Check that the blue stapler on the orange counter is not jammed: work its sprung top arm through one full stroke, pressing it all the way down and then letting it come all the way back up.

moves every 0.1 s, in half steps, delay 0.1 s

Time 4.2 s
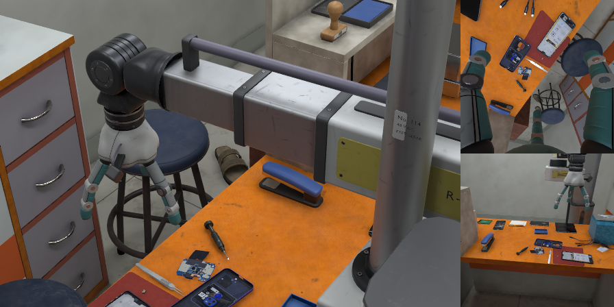C535 R455692489499600500420499560142t500418647i571541647m429541647e478630476

hold
R509500514t500504500i497498500m503498500
R524500536500498500500t500505500i496498500m504498500
R543500563500496500500i496498500m504498500
R557500583500496500500t500504500i496498500m503498500
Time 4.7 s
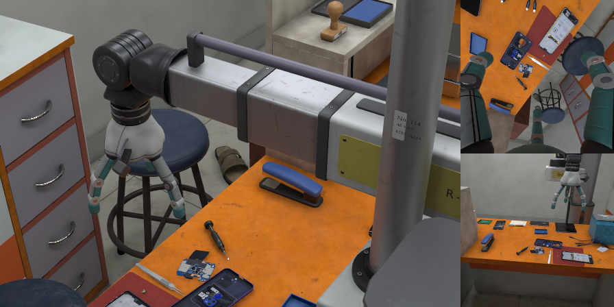C535 R459692494499600500419499559139t500423647i567539647m433539647e479630479

R564500595500494500500i497498500m503498500
R566500597500494500500t500503500i497498500m503498500
R566500597500494500500t500503500i497498500m503498500
R566500597t500503500i497498500m503498500
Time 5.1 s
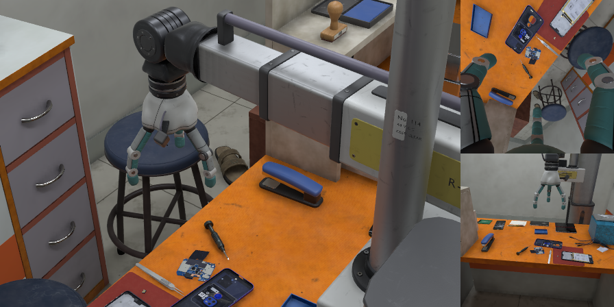C535 R471692513499600500417499556130t500427647i563536647m437536647e490630495

R566500597500496500500t500503500i497498500m503498500
R564500597500494498500t500503500i497498500m503498500
R564500597502494499500t500503500i497498500m503498500
R564500597502494500500t500503500i497498500m503498500
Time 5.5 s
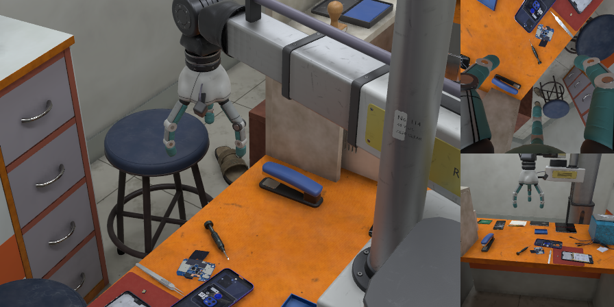C535 R485692534499600499415499553121t500431647i559534647m441534647e500630513

R566500595500494500500t500503500i497498500m503498500
R566500595t500503500i497498500m503498500
R566500597500496498500t500503500i497498500m503498500
R566500597502494500500t500503500i497498500m503498500
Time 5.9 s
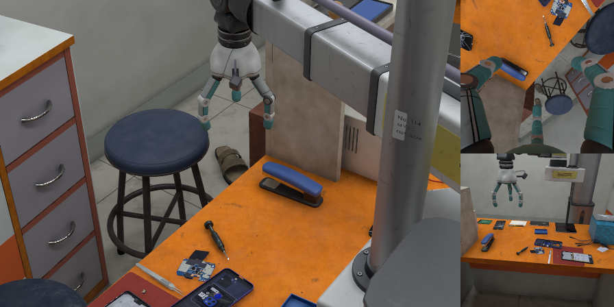C535 R498692554499600499413499550113t500435647i555532647m444532647e511630531

R564500597502494500500t500503500i497498500m503498500
R564500595500496500500t500503500i496498500m504498500
R556500585500496498500t500503500
R544500566t500503500i496498500m504498500
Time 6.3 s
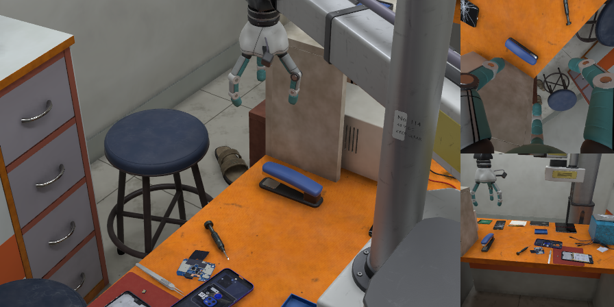C535 R511692574499600500411499546104t500439647i552529647m448529647e522630549

R526500539502498500500t500503500i496498500m504498500
R513500515t500503500i496498500m504498500
Rt500503500i496498500m504498500
Rt500504500i496498500m504498500
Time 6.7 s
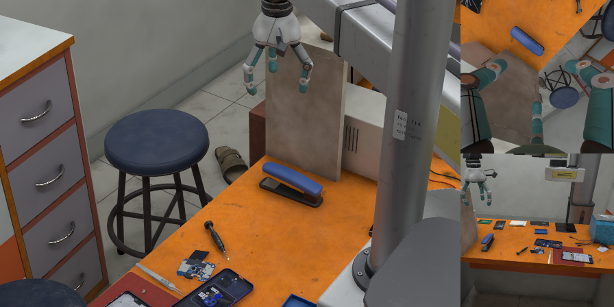C535 R516692581498600500411498545096t500442647i547527647m452527647e528630558

R498500500i496498500m504498500
Rt500503500i496498500m504498500
Rt500503500i496498500m504498500
Rt500504500i496498500m504498500
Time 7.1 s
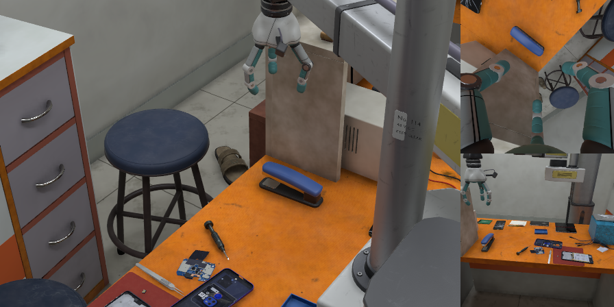C535 R516692581499600500411499545086t500446647i543525647m457525647e527630558

Rt500504500i496497500m504498500
R500502500t500504500i496497500m504497500
R500508500t500505500i496497500m504497500e500508502
R500518500t500505500i495498500m505497500e500520502
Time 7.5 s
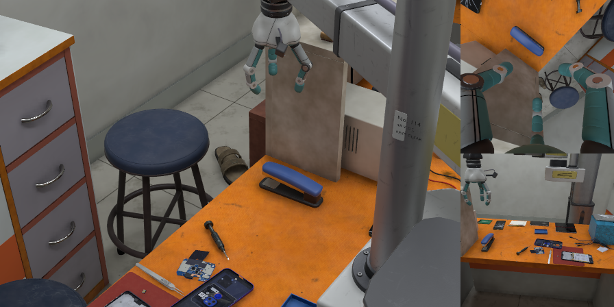C535 R516692581499600500411499545076t500451647i538522647m461522647e527630558

R500532500t500505500i495498500m505497500e500532502
R500544500t500505500i495497500m505497500e500542502
R500554500t500505500i495497500m505497500e500548502
R502560500t500505500i495497500m505497500e500548502
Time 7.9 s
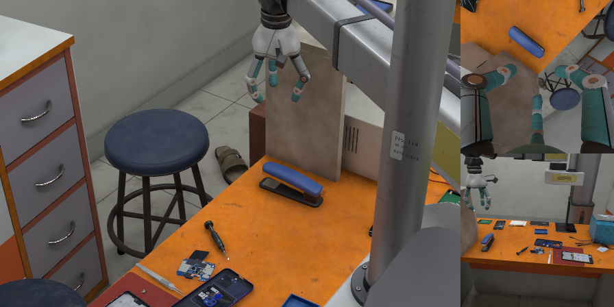C535 R516699581499600500411499545063t500458647i533519647m467519647e527636558

R502560500t500506500i495497500m505497500e500546502
R500558500t500506500i495497500m505497500e498546501
R500560500t500506500i495497500m505497500e498546501
R500560500t500506500i495497500m505497500e498546501
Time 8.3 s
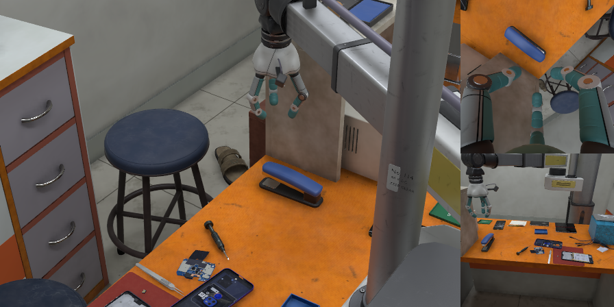C535 R516709581499600500411499545049t500465647i527516647m473515647e527646558

R500558500t500506500i495497500m505497500e500546502
R500560500t500506500i495497500m505497500e498546500
R500558498t500506500i495497500m505497500e498546500
R500560498t500506500i495497500m505497500e498546500
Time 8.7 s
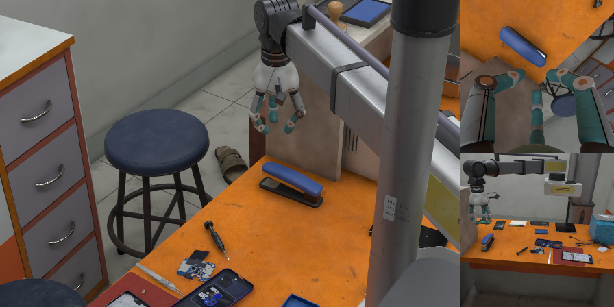C535 R516719581499600500411499545035t500472647i521512647m479512647e527656558

R500560500t500506500i495497500m505497500e498546501
R500558500t500506500i495497500m506497500e500546502
R500558500t500506500i495497500m506497500e500546502
R500558500t500506499i494497499m506497499e500546502
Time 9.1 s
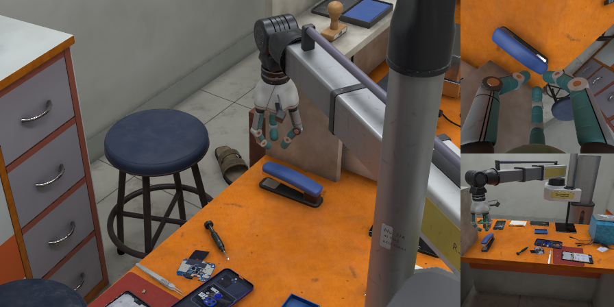C535 R516729581499600500411499545021t500480647i515509647m485509647e527666558

R500556500t500506499i494497499m506497499e500546502
R500548500t500505500i495497500m505497500e500546502
R500536500t500504500i496497500m504497500e500536502
R500518500t500504500i496497500m505497500e500518502
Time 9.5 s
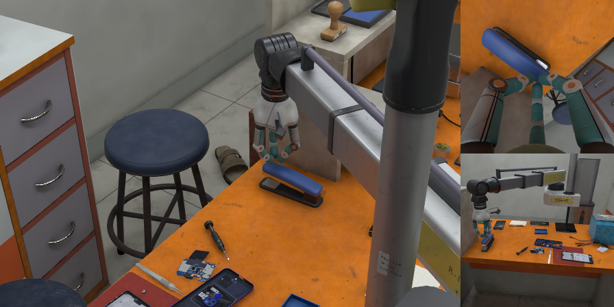C535 R516739581499600500411499545006t500487646i509505647m491505647e527676558

Rt500505500i495497500m505497500
hold
Rt500505500
Rt500502499i495498497m505498497
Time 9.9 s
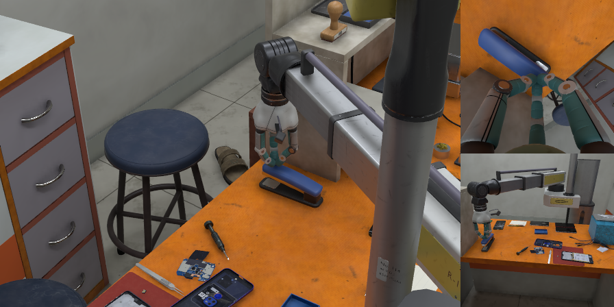C535 R516740581499600500411499545000t500491647i507503648m494503648e527679558

Rt500505497i492496495m508496495
Ri492496496
Rt500505498m507496496
R500502500
R500504500
R500506500i493496496
R502506500m506497496
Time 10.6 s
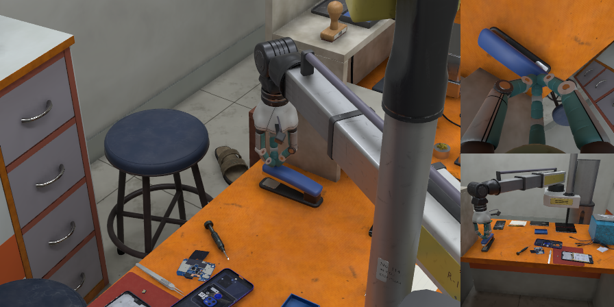C535 R516741581499600500411499545000t500492647i506503648m494503648e527679558

R502508500i494496496
R500508500t500504498
R500510500
R500510500
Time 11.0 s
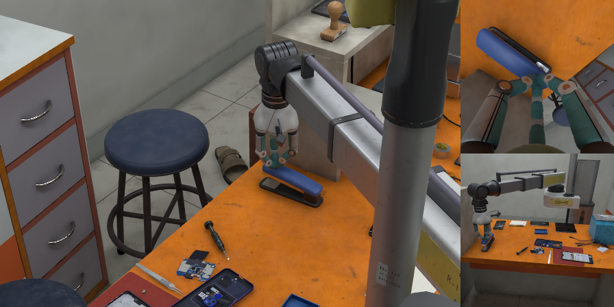C535 R516742581499600500411499545000t500492647i506503648m494503647e527681558

R500512500t500517490i478487483m522487484
R500512498t500527480i466480466m534480467
R500512498t500531475i461477457m539477458
R500510500
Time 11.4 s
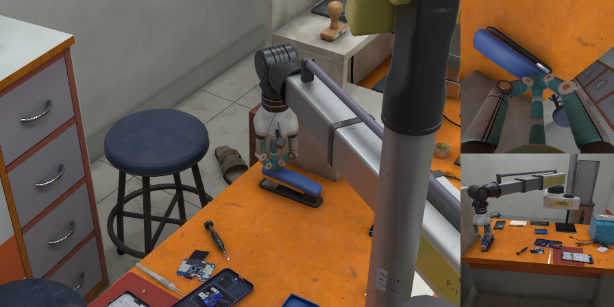C535 R516744581499600501411498545000t500494646i505503647m495503646e527683558

R500510498t500530477i461478459
R500510498
R500510498
R502508499
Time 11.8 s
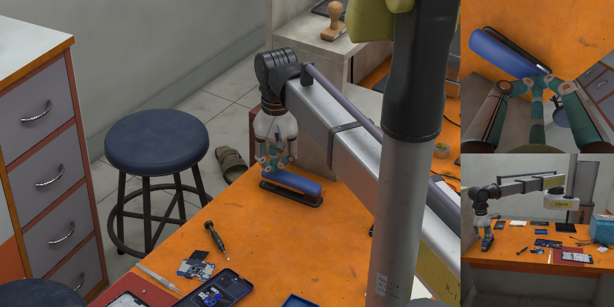C535 R516746581498600501411498545000t500495645i505503646m495503646e527685558

R500502502500500500500
hold
hold
hold
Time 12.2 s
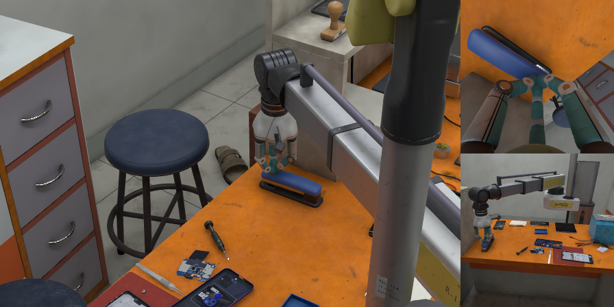C535 R516746581499600501411498545000t500495645i505503646m495503646e527685558

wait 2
R500496502e500494500
R500484502e500482500
R500466502e500466500
R500452502e500456500
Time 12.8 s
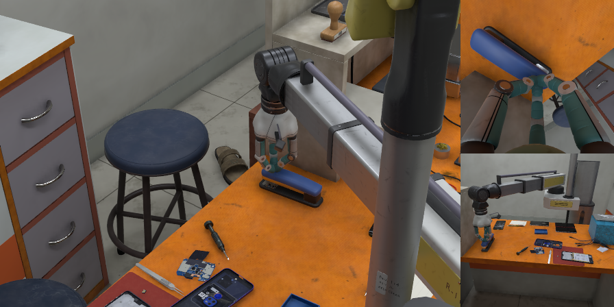C535 R516744581499600501411498545000t500494645i505503646m495503646e527684558

R500440502e500452500
R500436500e500452500
R500438500e500452500
R500440500e500454500
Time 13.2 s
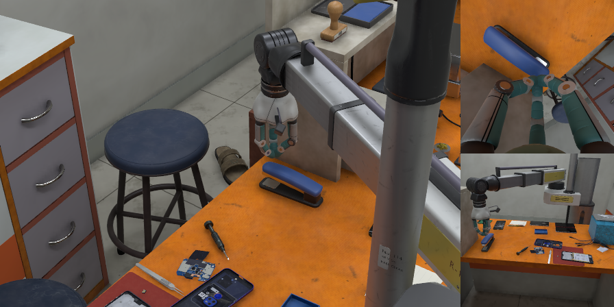C535 R516734582498600501411498545000t500495645i505503647m495503646e527674558

R500438498e500454500
R500442498e500454500
R500452500t500528479i463478461m536478462e500454500
R500468500t500522484i469481470m531481471e500468502
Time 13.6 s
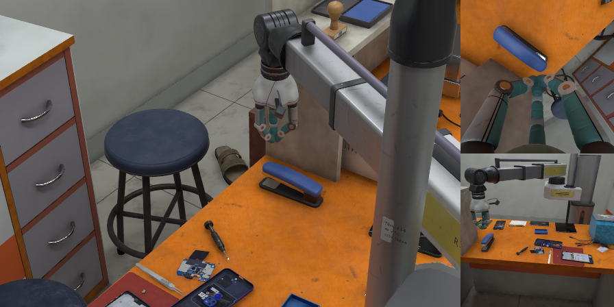C535 R516724581498600501411498545000t500495645i505503647m495503646e527664558

Rt500517489i475485479m524485480
Rt500510493i482490487m517490487
Rt500504497i490495494m509495494
Rt500500499i497499498m503499498
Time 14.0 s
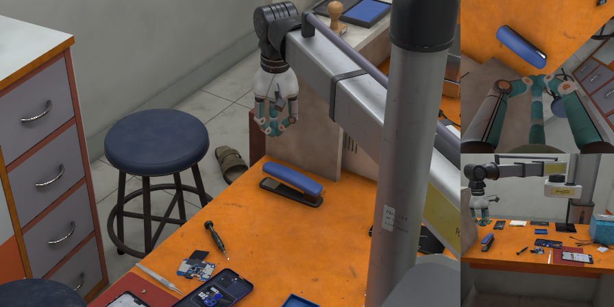C535 R516722581498600501411498545000t500493645i505502647m495502646e527660558

hold
Rt500494502i504503501m496503502
Rt500464508i530518507m469518508
Rt500437504i552531505m448531505
Rt500442499i553531500m447531499
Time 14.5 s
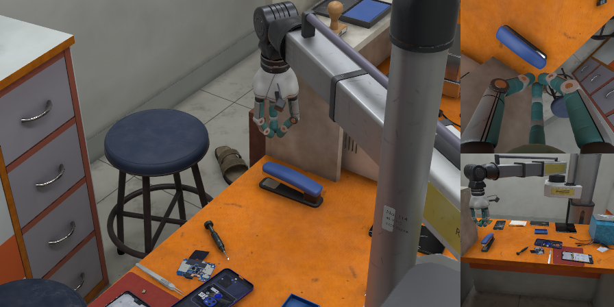C535 R516722581498600501411498545019t500480650i514508650m486508650e527660558

Rt500467495i536521495m465521494
Rt500483495i521512493m479512493
Rt500490496i510506495
hold
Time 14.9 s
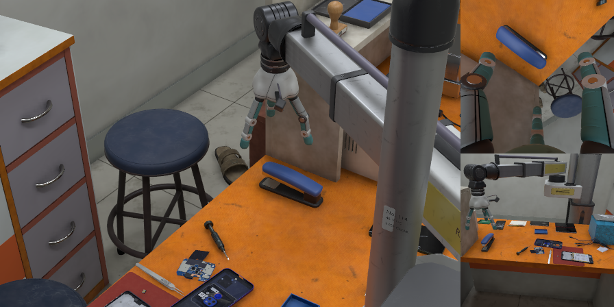C535 R516722581498600501411498545139t500422649i567539650m433539649e527660558

hold
Ri500500499m500500499
Rt500502500
Rt500503501
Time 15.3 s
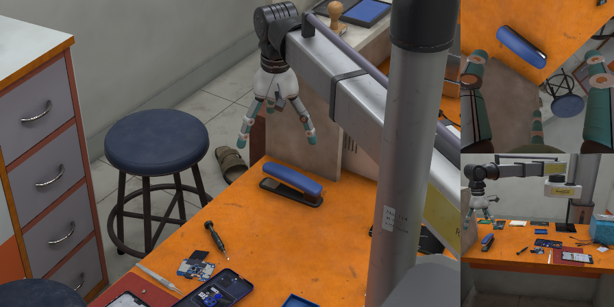C535 R516722581498600501411498545142t500415646i572541647m428541647e527660558

Rt500502501
hold
hold
hold
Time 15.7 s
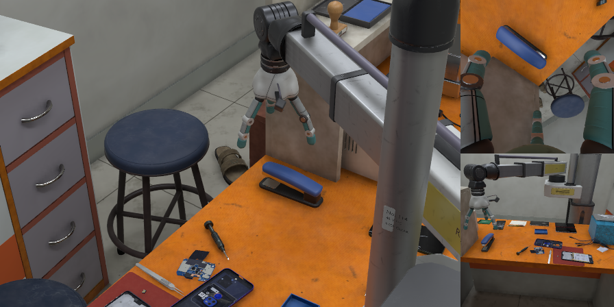C535 R516722581498600501411498545142t500418647i571541647m429541647e527660558

hold
hold
hold
hold
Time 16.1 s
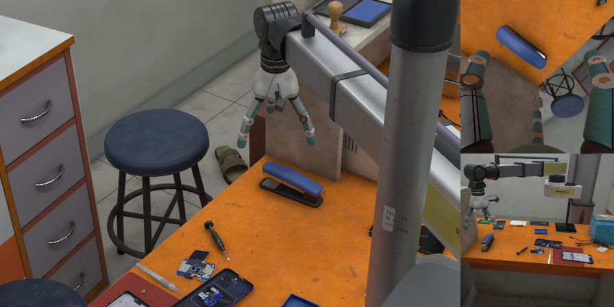C535 R516722581498600501411498545142t500418647i571541647m429541647e527660558

done
